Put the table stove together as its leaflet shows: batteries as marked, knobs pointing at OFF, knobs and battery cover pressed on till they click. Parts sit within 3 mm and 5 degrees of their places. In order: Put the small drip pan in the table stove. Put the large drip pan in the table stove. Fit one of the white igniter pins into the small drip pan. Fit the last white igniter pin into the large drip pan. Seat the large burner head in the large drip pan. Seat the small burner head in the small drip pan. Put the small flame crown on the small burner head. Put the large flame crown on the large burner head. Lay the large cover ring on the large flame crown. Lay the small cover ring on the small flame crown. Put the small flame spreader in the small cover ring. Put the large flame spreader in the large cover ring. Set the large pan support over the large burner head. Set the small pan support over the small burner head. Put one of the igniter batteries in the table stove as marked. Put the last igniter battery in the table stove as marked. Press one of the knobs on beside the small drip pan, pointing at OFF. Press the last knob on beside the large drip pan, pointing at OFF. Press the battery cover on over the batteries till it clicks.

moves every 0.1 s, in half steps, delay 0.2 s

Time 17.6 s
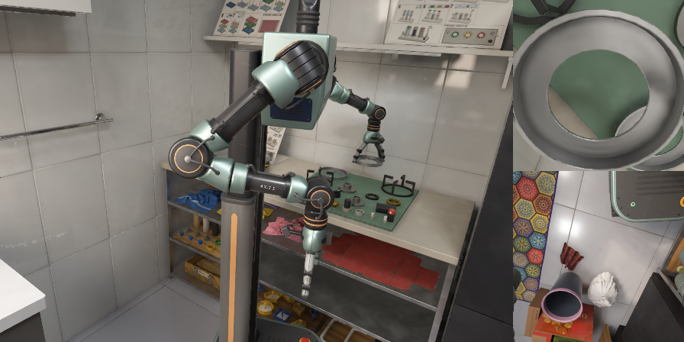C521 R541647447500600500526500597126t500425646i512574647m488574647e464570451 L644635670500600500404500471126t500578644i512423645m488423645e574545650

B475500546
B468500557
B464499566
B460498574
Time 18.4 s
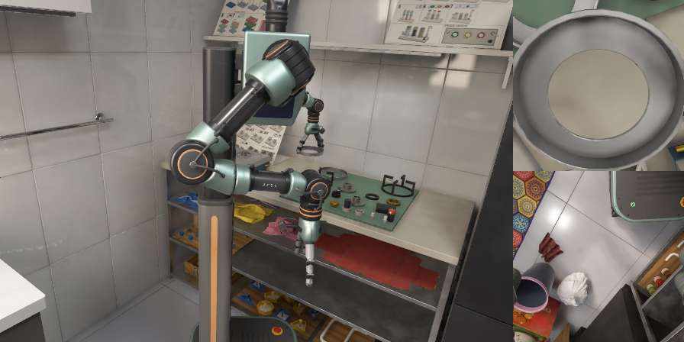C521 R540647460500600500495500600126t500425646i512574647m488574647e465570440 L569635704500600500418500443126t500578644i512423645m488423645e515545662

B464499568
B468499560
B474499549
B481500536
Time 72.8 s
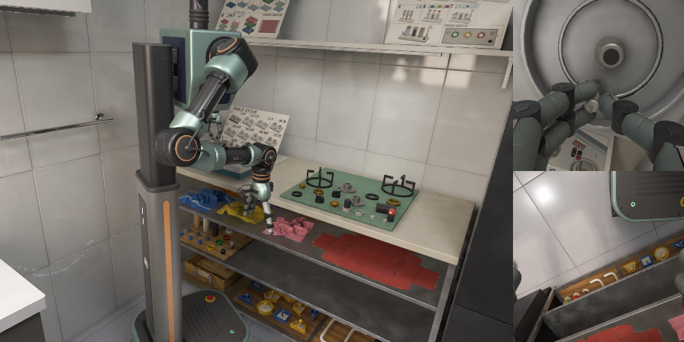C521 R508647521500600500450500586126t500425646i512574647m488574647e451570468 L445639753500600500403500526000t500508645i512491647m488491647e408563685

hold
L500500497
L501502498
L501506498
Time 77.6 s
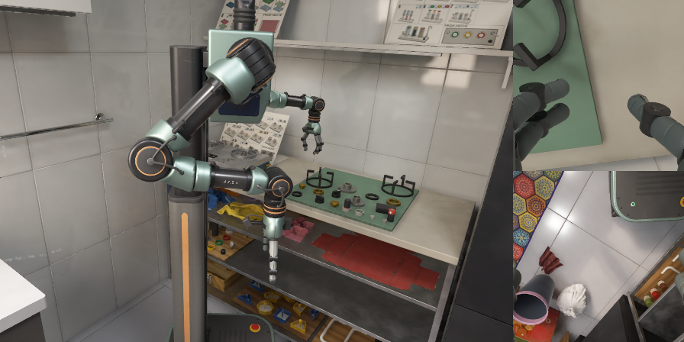C521 R516647459500600500500500600126t500425646i512574647m488574647e441570444 L581632686500600500434500575049t500533646i512468647m488468647e504561656

B515475456
B511482468
B506490481
hold
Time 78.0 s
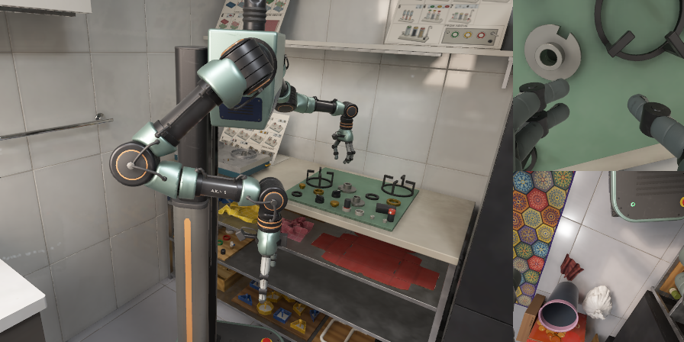C521 R512647441500600500515500599126t500425646i512574647m488574647e435570437 L610632656500600500445500584049t500533646i512468647m488468647e532561637

hold
hold
hold
hold
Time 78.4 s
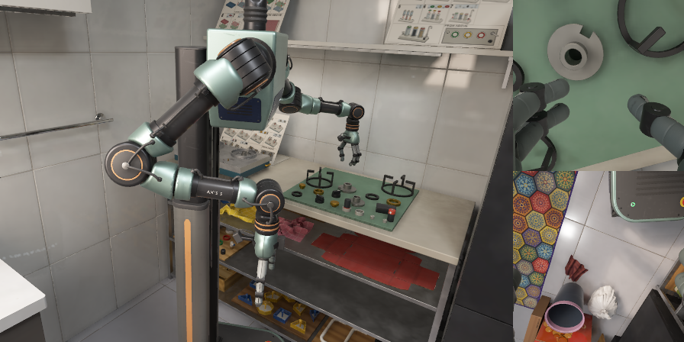C521 R511647440500600500517500599126t500425646i512574647m488574647e433570436 L613632652500600500447500585049t500533646i512468647m488468647e537561632

hold
hold
hold
hold
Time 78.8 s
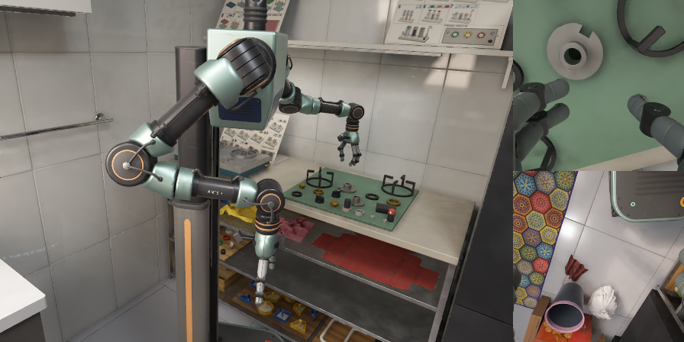C521 R511647440500600500517500599126t500425646i512574647m488574647e434570436 L614632652500600500447500585049t500533646i512468647m488468647e537561632

L499508494500502500500t500506500i500493500m500494500
L501520486500504500500t500508500i500492500m500492500
L503536472500506500500
L505548466500506500500
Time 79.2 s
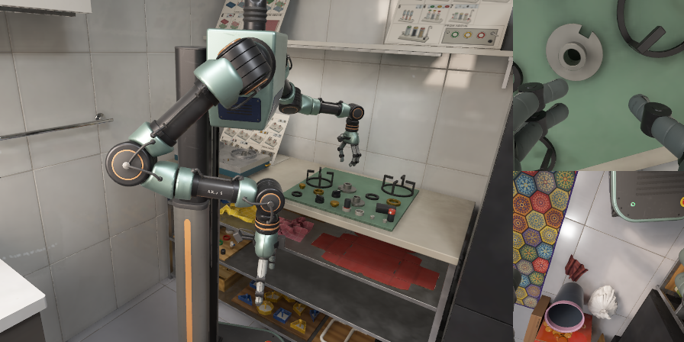C521 R511647440500600500517500599126t500425646i512574647m488574647e434570436 L614634652500600500448500585053t500536646i512465647m488465647e538562632

L504558465500508500500
L504558468500508500500
L502544474500506500500
L500530483501504498500
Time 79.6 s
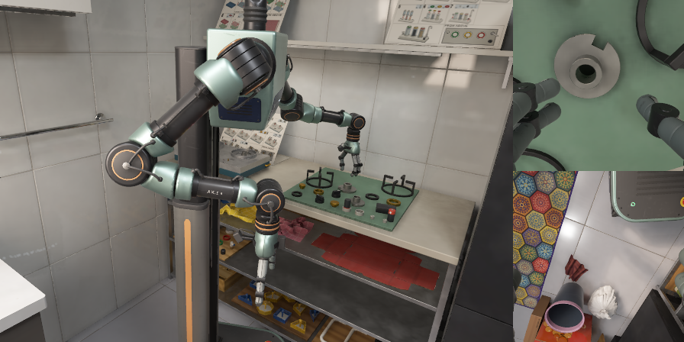C521 R511647440500600500517500599126t500425646i512574647m488574647e434570436 L615644646500600500452500588064t500541646i512461646m488460647e539568626

L499512492
L498504496
L498498499500500500500
hold
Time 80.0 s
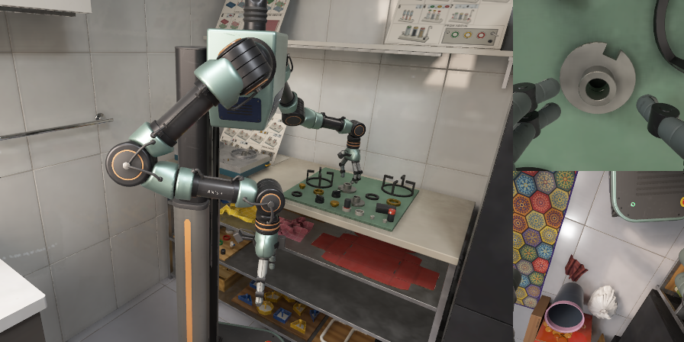C521 R511647440500600500517500599126t500425646i512574647m488574647e434570436 L615650643500600500455500589064t500541646i512461646m488460647e541572622

L498500499t500496500i500504500m500504500
L498520499t500488500i500512500m500512500
L497540500t500488500i500512500
L497542498t500488500i500512500m500512500
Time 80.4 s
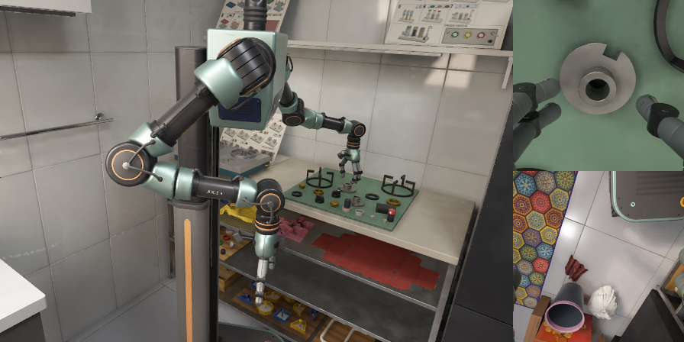C521 R511647440500600500517500599126t500425646i512574647m488574647e434570436 L615651643500600500455500589061t500539646i512462647m488461647e541572622

L497528498t500487500i500512500m500513500
L498512499t500494500i500505500m500506500
Lt500496499i500503500m500504499
Lt500493497i500505498m500505498
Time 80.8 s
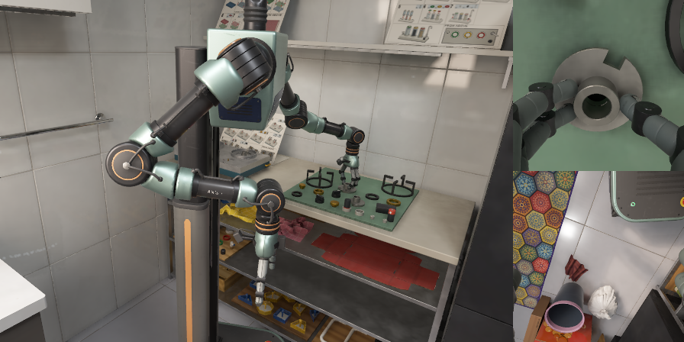C521 R511647440500600500517500599126t500425646i512574647m488574647e434570436 L615658643500600500455500589032t500525646i512476647m488476647e543574618

Lt500489496i500507498m500508497
hold
L498498499t500489497i500508498m500509498
hold
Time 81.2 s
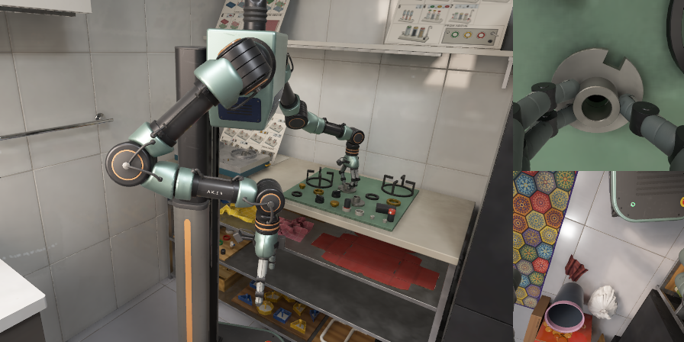C521 R511647440500600500517500599126t500425646i512574647m488574647e434570436 L615658643500600500455500589030t500524645i512477646m488477647e544574618

hold
hold
hold
L500498500
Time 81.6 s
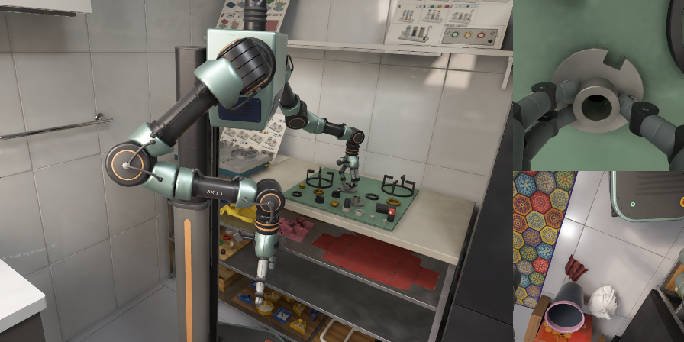C521 R511647440500600500517500599126t500425646i512574647m488574647e434570436 L615658643500600500455500589030t500523645i512477646m488477647e544574618

hold
hold
hold
L500484500500496500500
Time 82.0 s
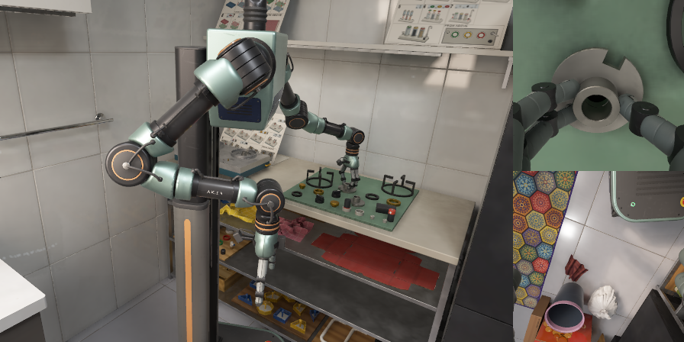C521 R511647440500600500517500599126t500425646i512574647m488574647e434570436 L615658643500600500455500589030t500523645i512477646m488477647e544574618

L499470502500488500500
L500460503500468500500
L501460506500448500500
L502462507500432500500
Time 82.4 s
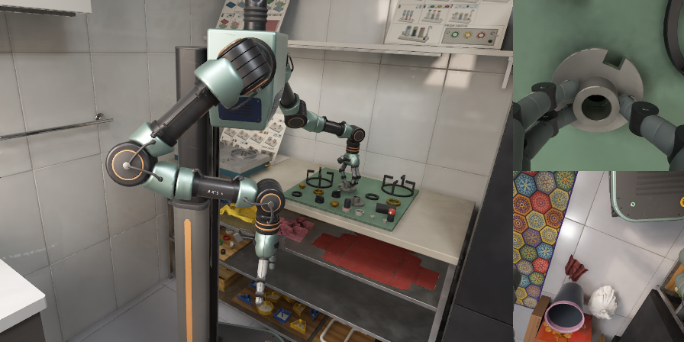C521 R511647440500600500517500599126t500425646i512574647m488574647e434570436 L615655643500600500449500586030t500523645i512477646m488477647e543573619

L502468507500424500500
L504472505500422500500
L504474505500422500500
L504474505500422500500
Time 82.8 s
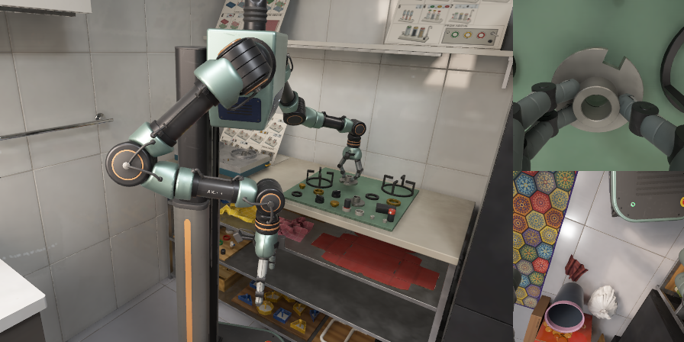C521 R511647440500600500517500599126t500425646i512574647m488574647e434570436 L616649645500600500415500553030t500523645i512477646m488477647e542571622

L502474507500424500500
L504472508500424500500
L504472508500422500500
L504474505500422500500
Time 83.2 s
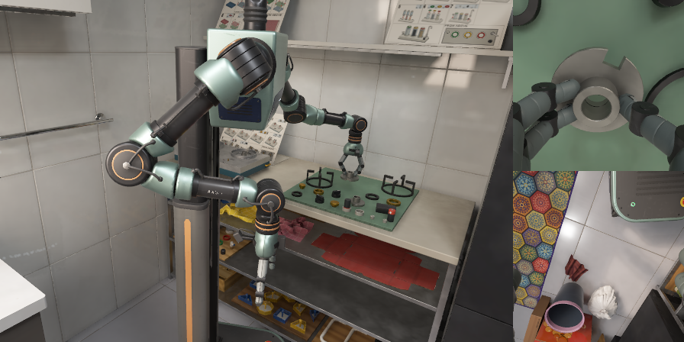C521 R511647440500600500517500599126t500425646i512574647m488574647e434570436 L617644646500600500400500501030t500523645i512477646m488477647e542569624

L504474505500420500500
L502472507500422500500
L502472507500424500500
L504474505500424500500
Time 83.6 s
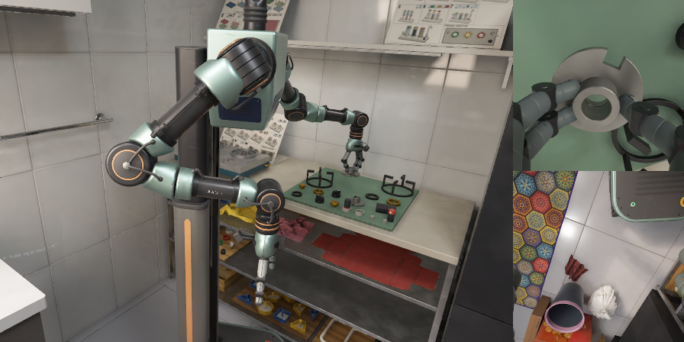C521 R511647440500600500517500599126t500425646i512574647m488574647e434570436 L618639648500600500415500447030t500523645i512477646m488477647e543567625

L504474505500422500500
L502472507502424501500
L502472507502422501500
L504474505501426498500
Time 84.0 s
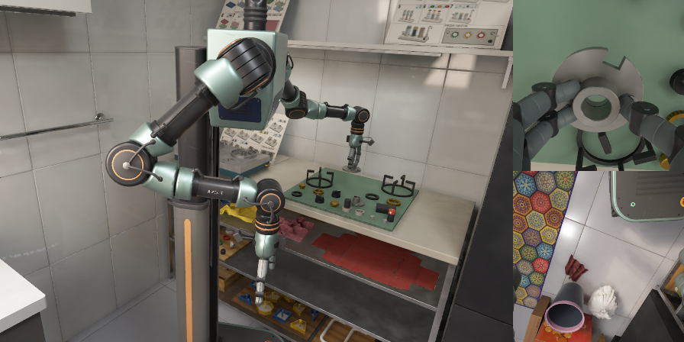C521 R511647440500600500517500599126t500425646i512574647m488574647e434570436 L619635649500600499455499411030t500523645i512477646m488477647e544565626

L502476504501432498500
L499480504500448500500
L500486503500466500500
L500492500500482500500
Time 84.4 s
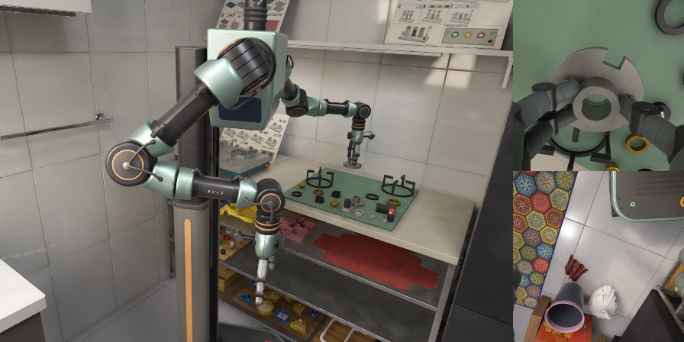C521 R511647440500600500517500599126t500425646i512574647m488574647e434570436 L620630651500600500503500400030t500523645i512477646m488477647e544563628

hold
L497496498
hold
hold
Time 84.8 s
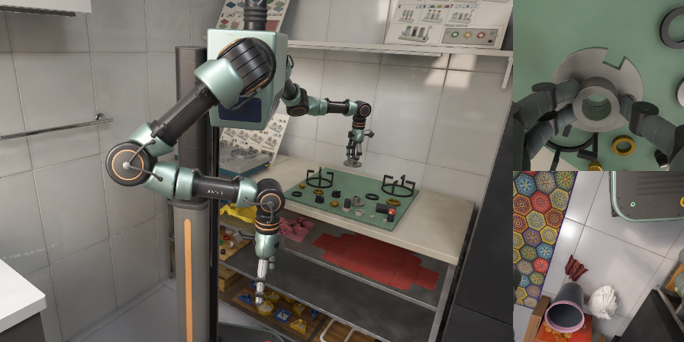C521 R511647440500600500517500599126t500425646i512574647m488574647e434570436 L620629651500600500515500401030t500523645i512477646m488477647e544563628

B498503506
B495507516
B491512529
B487517540
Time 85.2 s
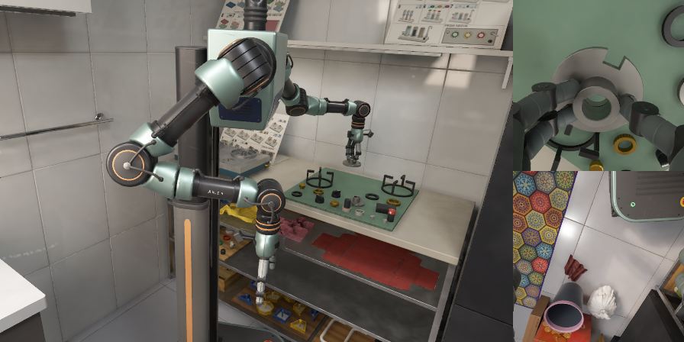C521 R512647440500600500516500599126t500425646i512574647m488574647e434570436 L618629653500600500515500401030t500523645i512477646m488477647e544563629

B483521551
B480525560
B476528569
B475530574
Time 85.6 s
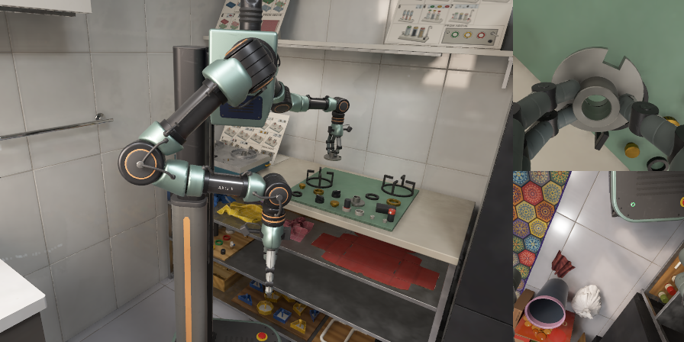C521 R516647452500600500504500600126t500425646i512574647m488574647e438570438 L596629676500600500527500404030t500523645i512477646m488477647e527563641

B473532579
B473533581
B471534584
B472533583
